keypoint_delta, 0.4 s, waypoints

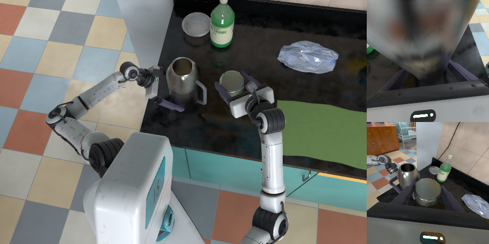R 96 961 540, -33 53 78, 92 0 39, 82. L -86 1229 632, 70 72 -3, -5 0 -100, 122. Camera 1279, -6 92 38, 100 6 0

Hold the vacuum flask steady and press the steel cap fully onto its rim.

R499499499510500504492500496 L539496453486497493514498469
